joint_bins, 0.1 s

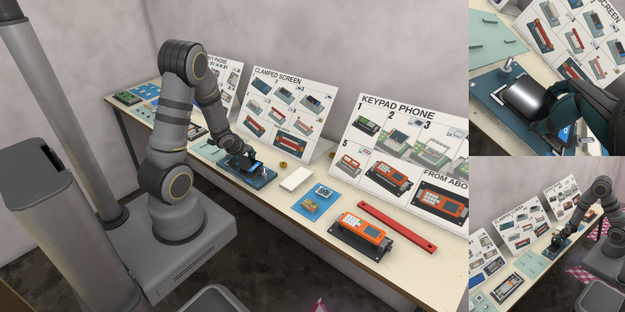R joints -6 21 13 138 -144 19 158, 416 115 36, 0 6 -100, 100 3 0, 56, tips 13 6 105, 20 79 105, 5 71 105. Torso joints 567. Base. Camera -142 -497 680, 52 62 -59, 72 -69 -9

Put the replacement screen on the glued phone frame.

129 128 129 129 126 129 130 132 128 128 128 128 128 128 128 128 128 128 128 128 128
